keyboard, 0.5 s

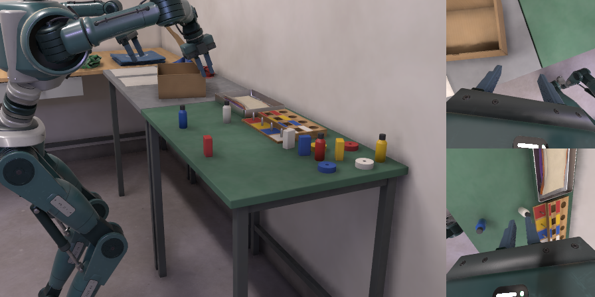R -60 338 1739, 31 94 14, 87 -34 36, 20. L -353 327 2031, 40 92 1, -18 9 -98, 76. Base. Camera 1305, 0 34 94, 100 1 0

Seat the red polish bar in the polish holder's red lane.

L> a32 f4 w85 k4 q14 l6 z14
